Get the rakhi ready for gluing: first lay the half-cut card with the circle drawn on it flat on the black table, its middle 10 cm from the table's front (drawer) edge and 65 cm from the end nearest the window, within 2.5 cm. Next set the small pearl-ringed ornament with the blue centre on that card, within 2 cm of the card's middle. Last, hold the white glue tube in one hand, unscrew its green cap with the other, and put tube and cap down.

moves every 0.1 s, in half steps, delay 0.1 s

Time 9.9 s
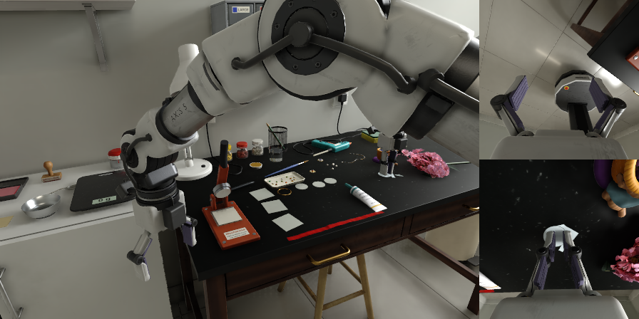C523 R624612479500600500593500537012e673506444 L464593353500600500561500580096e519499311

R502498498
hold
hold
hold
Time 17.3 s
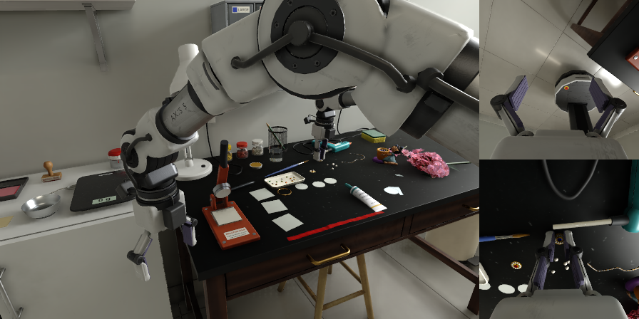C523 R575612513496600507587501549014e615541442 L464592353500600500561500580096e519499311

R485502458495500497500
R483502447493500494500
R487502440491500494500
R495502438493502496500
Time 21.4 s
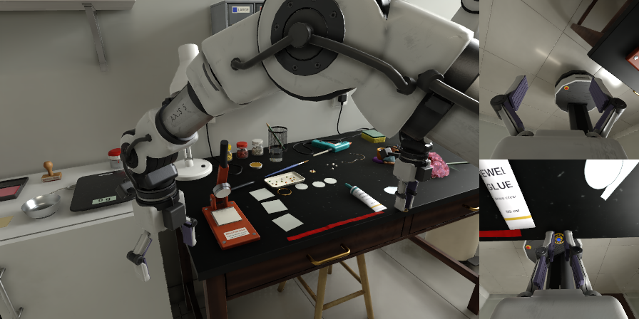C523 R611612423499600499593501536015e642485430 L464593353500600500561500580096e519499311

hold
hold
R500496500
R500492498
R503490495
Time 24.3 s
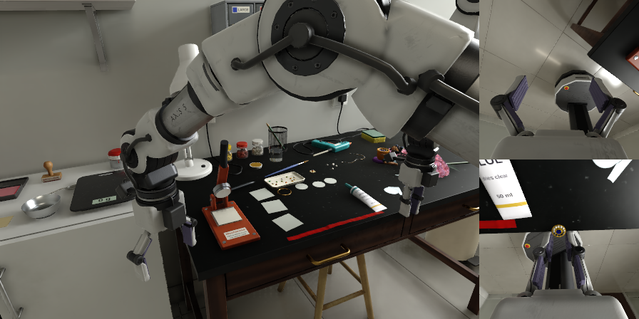C523 R613613419500600499593500536020e638485429 L464593353500600500561500580096e519499311

hold
R502490500
R502480500
R503472505
R505472513
R510484539
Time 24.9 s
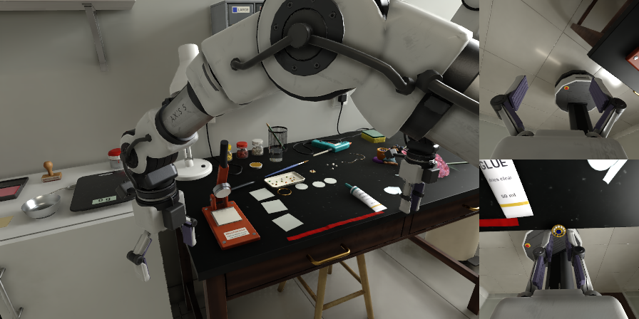C523 R613609420500600499593500536020e644483429 L464593353500600500561500580096e519499311

R515496565
R518504576
R520504576
R518502576
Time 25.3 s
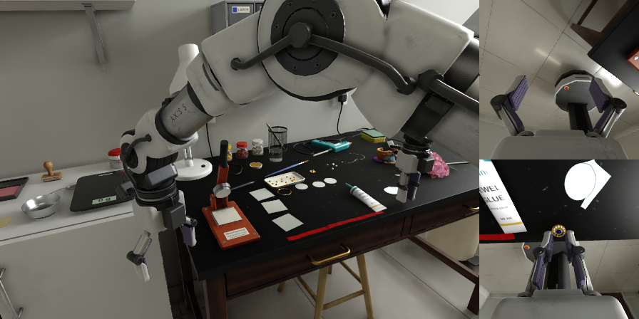C523 R616609433499600499593501536020e663491437 L464593353500600500561500580096e519499311

R515502571
R510506547
R505510524
R503512507
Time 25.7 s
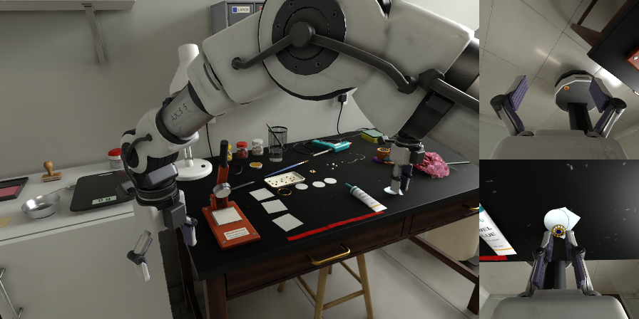C523 R618610445499600499593501536020e670497440 L464593353500600500561500580096e519499311

R502510498502500500511
hold
hold
R500498498
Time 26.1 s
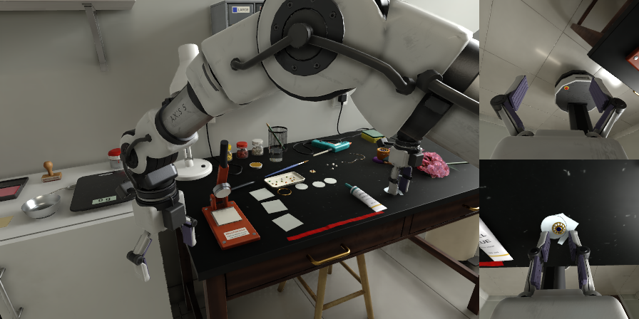C523 R618612446499600499593501536031e670498441 L464593353500600500561500580096e519499311

hold
hold
hold
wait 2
R498498500
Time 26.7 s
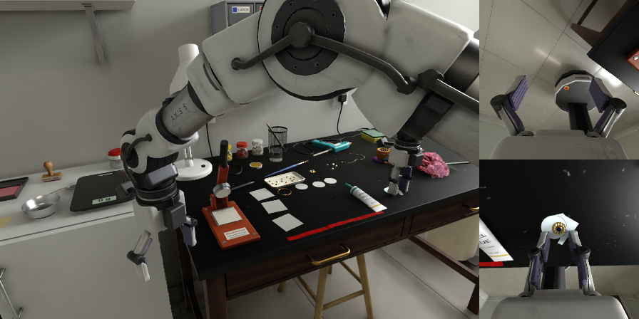C523 R618612446499600499593501536031e670498441 L464593353500600500561500580096e519499311

hold
hold
hold
R503486497
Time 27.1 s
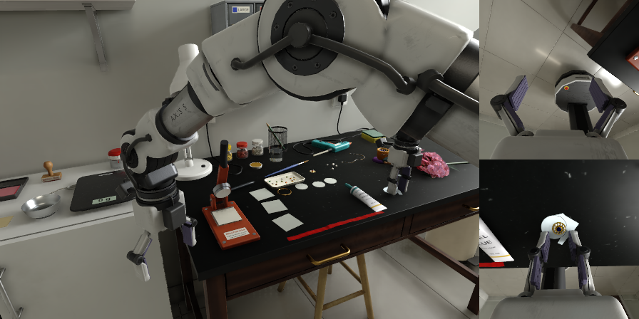C523 R618612446499600499593501536031e669497441 L464593353500600500561500580096e519499311

R495472497
R467462493500498500500
R437460488500496498521
R413468485500494498500
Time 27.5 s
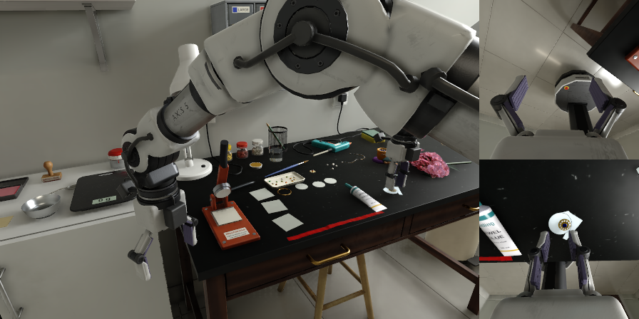C523 R612606445500600499593500537031e659489436 L464592353500600500561500580096e519499311

R403478485500494500500
R407486486500494502500
R417492488
R437496490499496504500
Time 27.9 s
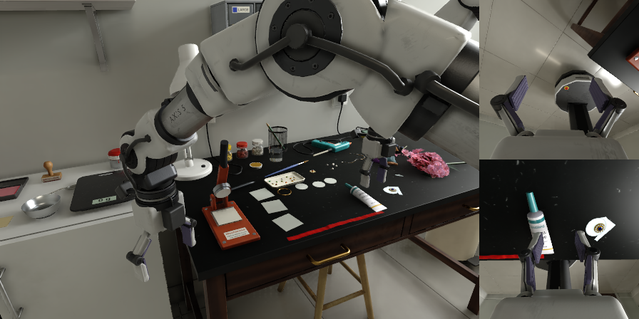C523 R592603443501600500591499541052e631482424 L464593353500600500561500580096e519499311

R460498493
R482498496
R497498497
hold
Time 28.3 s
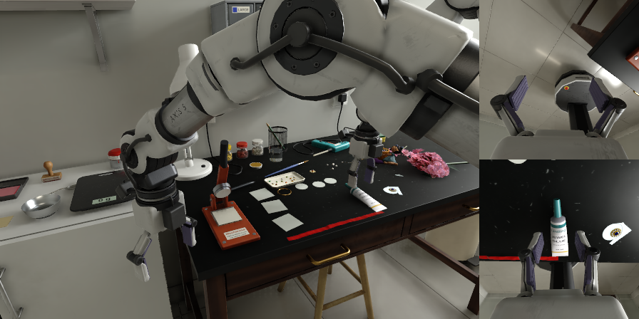C523 R587603442500600499591500542052e625482421 L464593353500600500561500580096e519499311

hold
R500512498500500500494 L500498498500506500500
R500526498500500500488 L500498498500512500500
R500534498 L502500498500518500500
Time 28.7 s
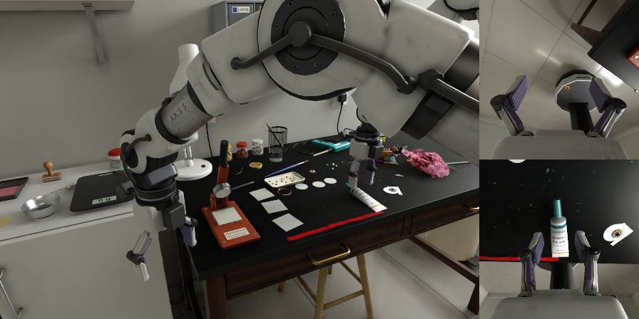C523 R587605442500600499591500542041e624484422 L464592353500600500564500577096e519499311

R500532498 L502500498500520500500
R500526498 L502498498500522500500
R502520498502500500485 L500498498500522500500
R502510498 L500498498500522500500
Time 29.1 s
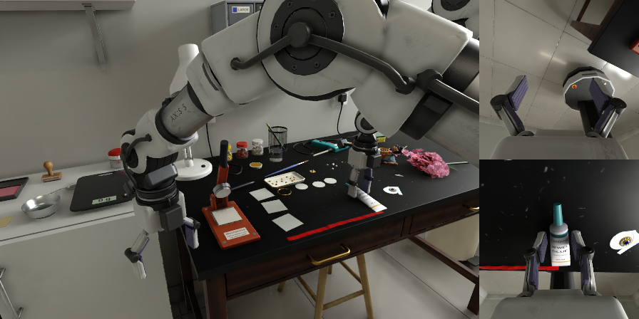C523 R587611442500600500591500542031e621488423 L464593353500600500575500566096e519499311

L503498497500522500500
L502498498500520500500
L500498498500516500500
R502504498500500500495
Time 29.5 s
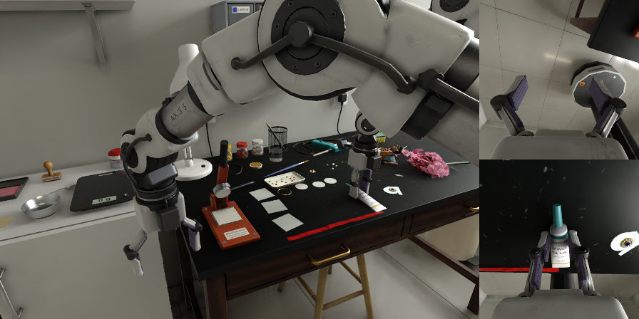C523 R587611442500600500591500542029e620488423 L464593353500600500584500555096e519499311

L502500498
hold
hold
hold
hold
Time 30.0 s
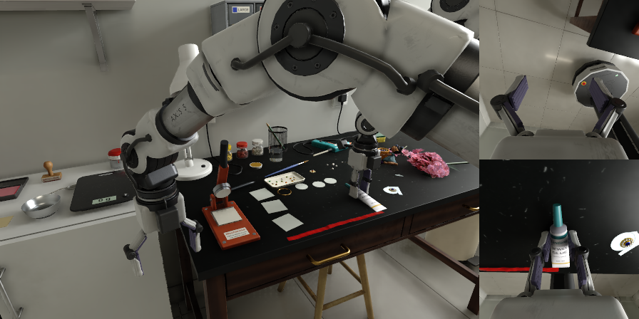C523 R587611442500600500591500542028e621488423 L464593353500600500584500554096e519499311

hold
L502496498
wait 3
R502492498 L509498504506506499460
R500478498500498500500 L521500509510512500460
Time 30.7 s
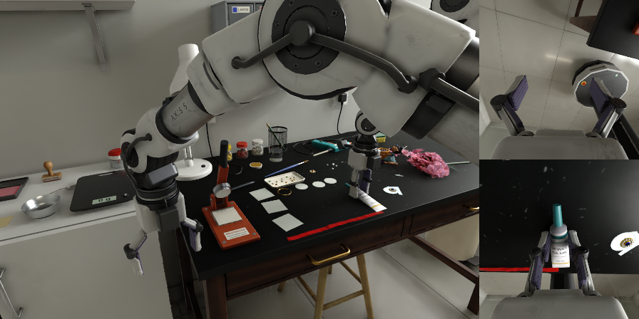C523 R587611442500600500591500542028e621487423 L464592353500600500584500554096e519499311

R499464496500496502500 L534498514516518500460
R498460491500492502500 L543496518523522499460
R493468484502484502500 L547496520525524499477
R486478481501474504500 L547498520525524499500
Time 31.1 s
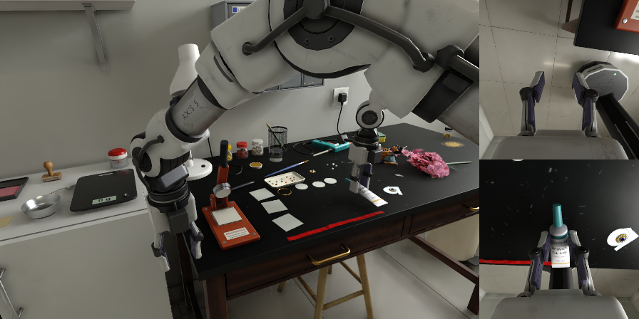C523 R586605441499600500589501546030e623482420 L472592356501599513591493541039e523493309

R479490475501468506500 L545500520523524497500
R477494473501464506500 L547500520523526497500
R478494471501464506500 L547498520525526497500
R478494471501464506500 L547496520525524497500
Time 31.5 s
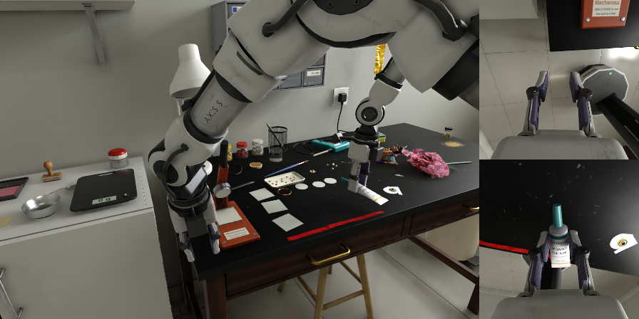C523 R581603436495600500575503566031e618480414 L481593361506596528597487523036e526489309

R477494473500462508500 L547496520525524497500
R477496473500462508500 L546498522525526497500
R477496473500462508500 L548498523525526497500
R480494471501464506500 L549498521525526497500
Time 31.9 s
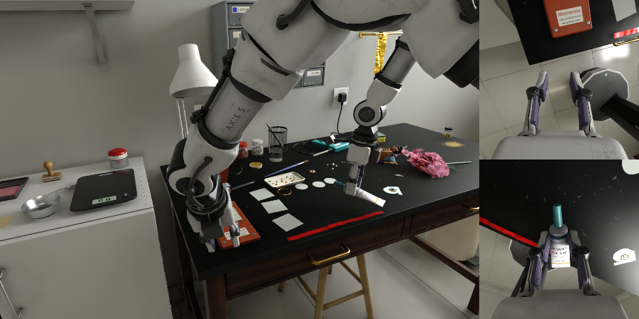C523 R576602430490600499555506583029e614479409 L491592366513590543599484503036e528487309

R480494471501464506500 L549498521525526499500
R478494471500462508500 L549498521525526497500
R477496473500462508500 L547498520525524497500
R477496473500462508500 L547498520525524497500
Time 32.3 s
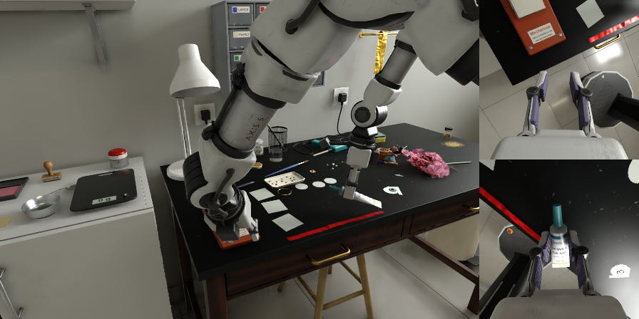C523 R571601424486599497530507595028e609478403 L500592370523581554597485482036e529487311

R478494471501462506500 L549498521525526497500
R478494471501462506500 L549496521525526497500
R476494470500464508500 L547496520525526497500
R478496471500464508500 L549498521525526497500
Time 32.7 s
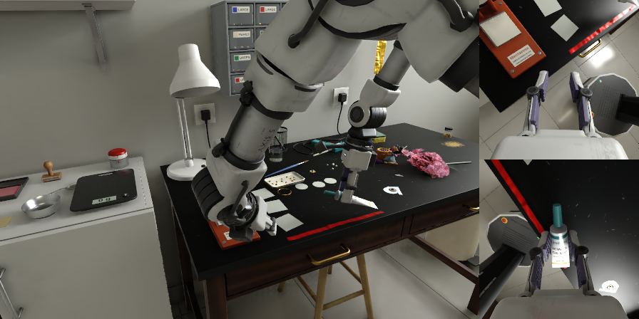C523 R566601419483598494503507600028e605478397 L510592375534571562592488463036e529490314

R478496471500462508500 L549498521525526499500
R478494471501462506500 L549498519525524499500
R478494471501462506500 L549496519523524497500
R478494471500462508500 L549496519523526497500
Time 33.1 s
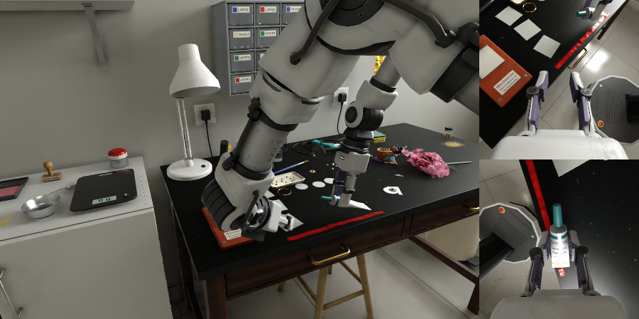C523 R561600413481598490477506597028e601478391 L520592380546560566584496446036e530494318

R478496471500462508500 L547496518525526497500
R479496473501462506500 L547498518525526497500
R479496473501464506500 L547498518525524497500
R480494471500464508500 L545498518523524499500
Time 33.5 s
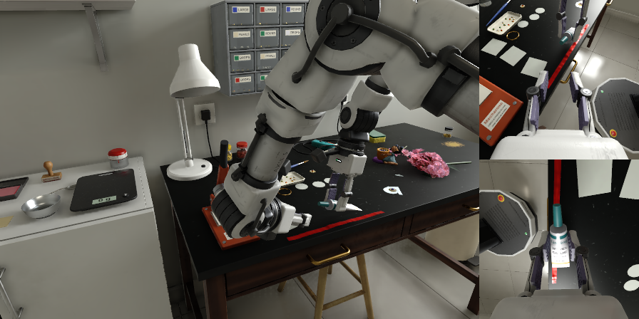C523 R556599407480597485451503587028e597479386 L530591384559547565572506431036e532499324

R481494473501468506500 L538498514518520500500
R484496478501474506500 L528498510515514499500
R491498486499484504500 L516498503
L506498499502502498500
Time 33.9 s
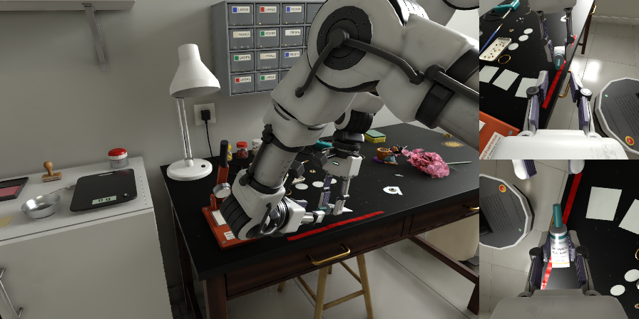C523 R552599402479596481433500574028e595480382 L537591387567539563563514424036e533503328

hold
hold
hold
R502498498
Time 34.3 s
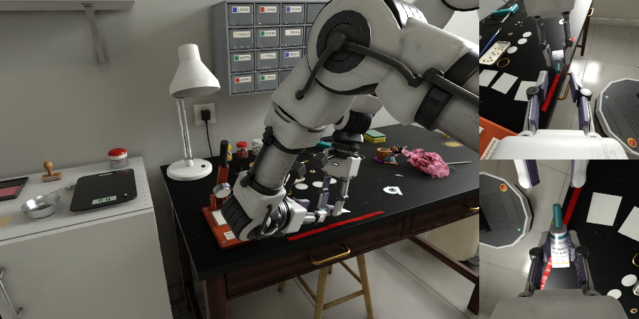C523 R552599402479596481432500574028e595480382 L537591387568539563563514423036e533503328

L503500503502500500488
L508506508502500498500
L514510511503502497500
L517512514503502495500
L517510514503500497494
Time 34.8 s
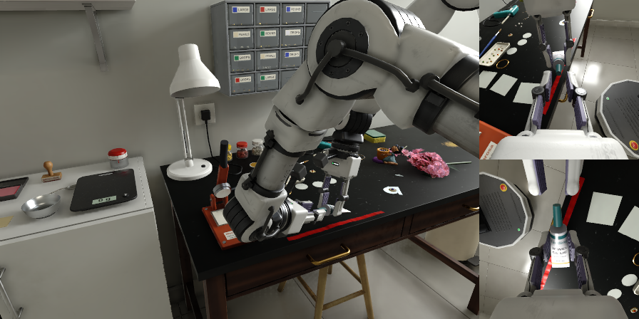C523 R552599402479596481432500574028e595480382 L539593389569537563562514423024e534506330

L516508512
L514506511
L512504509
L509502506
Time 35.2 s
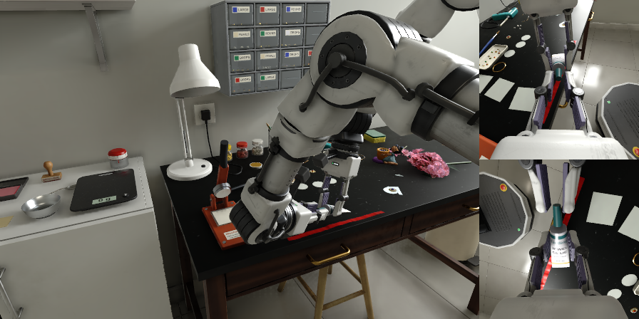C523 R552599402479596481432500574028e595480382 L542595392569535563563514423018e536508332

hold
hold
L502498498500500500490
hold
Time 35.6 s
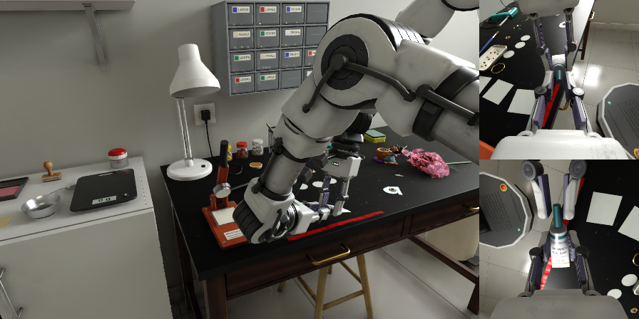C523 R552599402479596481432500574028e595480382 L542595393569535563563514423018e537508333

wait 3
L500498498500500500497
L500498498500500500497
L500498498500500500497
L502498498502500500497
L502498498502500500497
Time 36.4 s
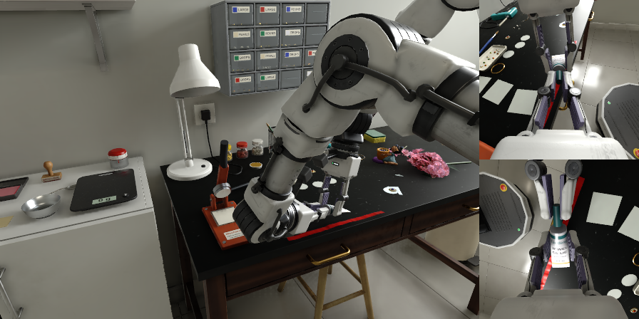C523 R552599402479596481432500574028e595480382 L542595393569535563563514423010e537508333

L500498498500500500497
L500498498500500500497
L500498498497498497497
L500498498481490484497
L502498498464482468497
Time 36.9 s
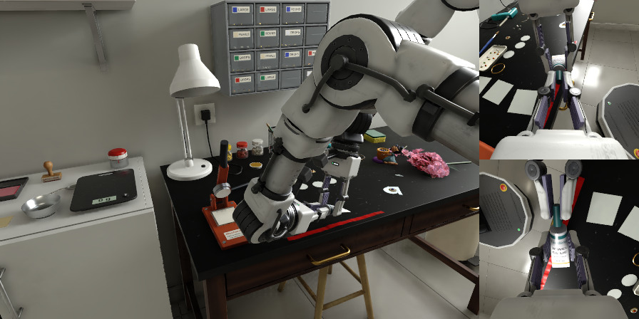C523 R552599402479596480432500574028e595480382 L542595393569535563564511424010e537508333

L502498498446472449497
R502498498502500500500 L500498498432466438500
L500498498425462432500
L501498496425462430500
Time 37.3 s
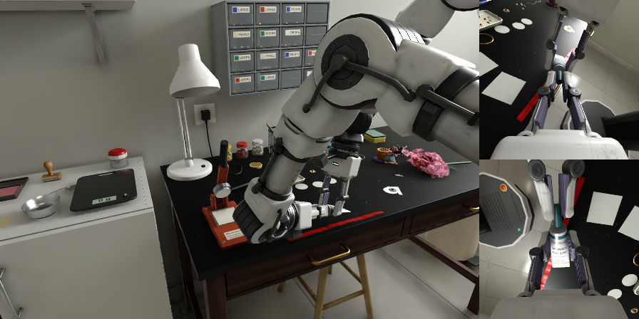C523 R552599402479596481433500574028e595480382 L542595393569535563572456445010e537508333

L501498496425460430500
L500498498425462432500
L500498498423462432500
L500498498423462430497
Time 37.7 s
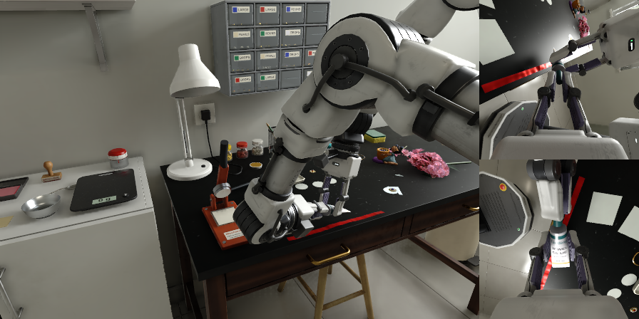C523 R552599402479596481432500574028e595480382 L542595393569536563545411501010e537508333

L500498498425462430497
L500498498425462430497
L500498498425462430497
L502498498425462432497
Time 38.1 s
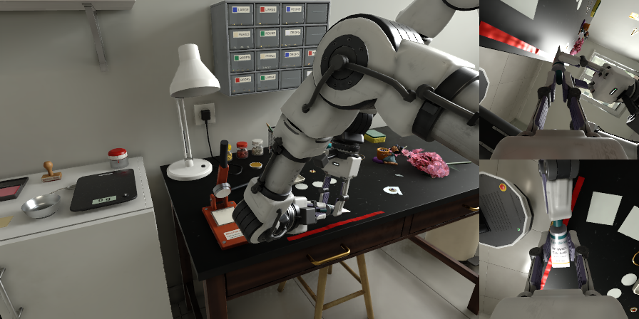C523 R552599402479596481432500574028e595480382 L542595393569535563491418556010e536508333

L502498498423460432497
R500498498 L503498497425462432497
L500498498425462430497
L500500498425462430500
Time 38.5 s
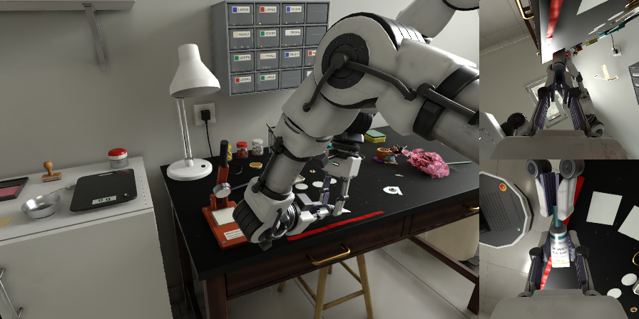C523 R552599402479596481432500574028e595480382 L542595393569535563443474578010e536508333

L500500498423460430497
L502498498423460432497
L502498498425462432497
L502498498425462432497
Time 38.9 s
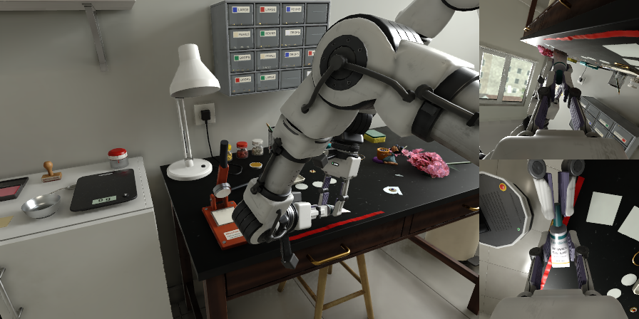C523 R552599402479596481432500574028e595480382 L542595393569536563428546553010e536508333

L502498498425462430500
L502498498425462430500
L502498498425462432500
L502498498425462432500
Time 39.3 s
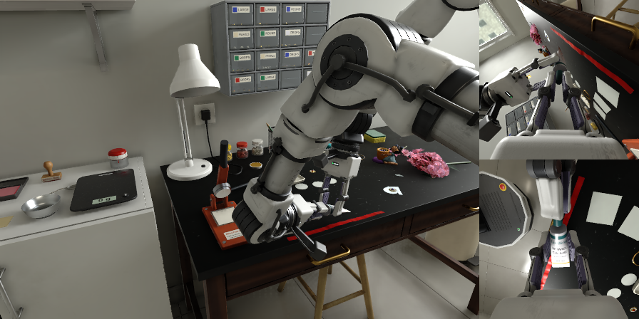C523 R552599402479596481432500574028e595480382 L542595392569535563457590497010e536508332

L502500498423462430500
L502500498425462432500
L500500498435468443500
L502498498450474456500
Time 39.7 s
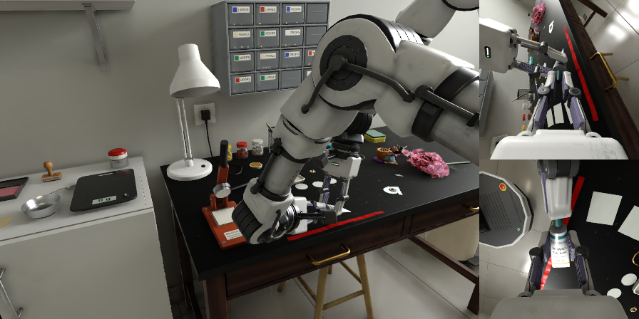C523 R552599402479596481432500574028e595480382 L542595392569535563510582443010e536508332

L500498498471486473500
L499496496
hold
hold
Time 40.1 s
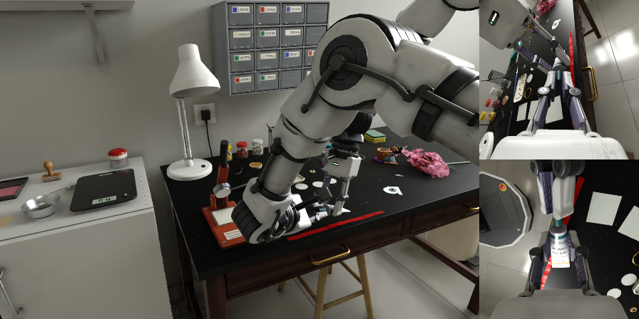C523 R552598402479596481432500574028e595480382 L542595392570535563527568432010e536508332

hold
L502498498502500502508
L504500501503502505500
L504500501519510516500
L502498498538518533500
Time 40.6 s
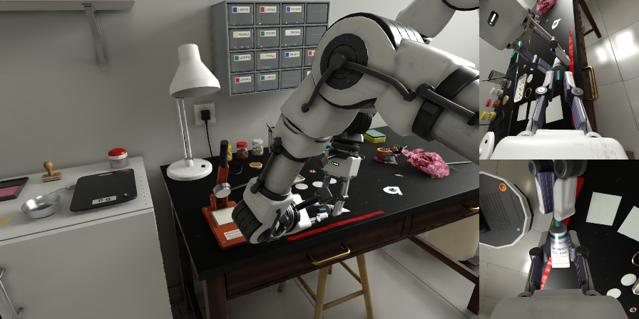C523 R552598402479596481432500574028e595480382 L542595392569536563525570433018e536508333

L500498498558528552500
L500498498570536564500
L500498498575538570500
L502498498577540570500
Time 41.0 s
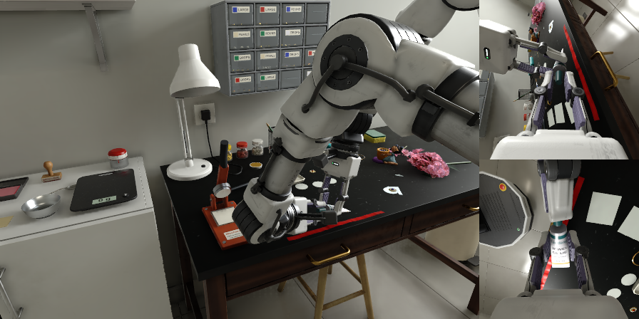C523 R552599402479596481432500574028e595480382 L542595392569536563481593468018e536508332

L502498498577540570500
L502498498579540570500
L500498498579540570500
L500498498577540570500
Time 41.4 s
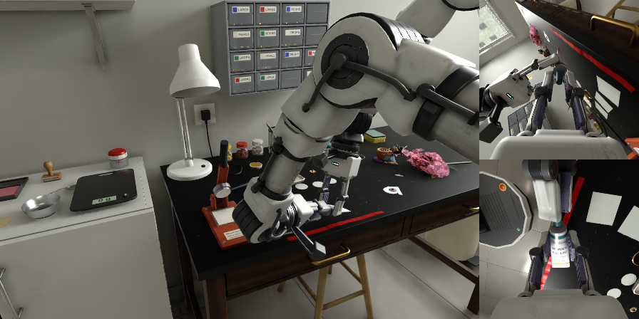C523 R552599402479596481432500574028e595480382 L542595392569535563437571530018e536508333

L500498498577540570500
L502498498579540570500
L502498498579540570500
L502500498577540570500
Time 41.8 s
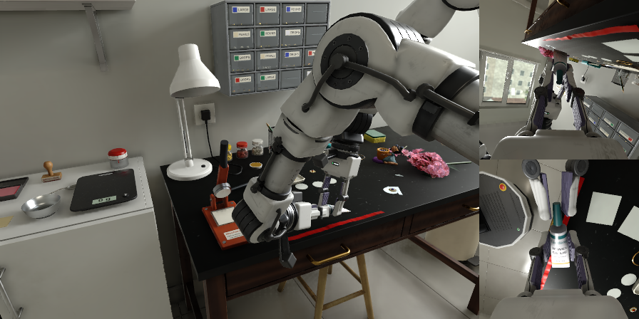C523 R552599402479596481432500574028e595480382 L542595392569535563431506572018e536508333

L500498498577540570500
L500498498579540570500
L500498498579538570500
L502500498577538570500
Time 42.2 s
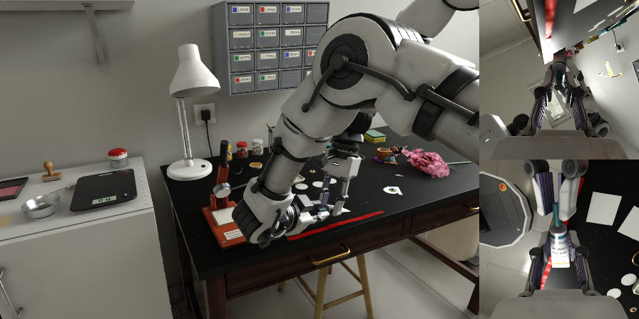C523 R552599402479596481432500574028e595480382 L542595392569535563468436570018e536508332

L502498498577540570500
L502498498577540570500
L500498498577540570500
L500498498577540570500
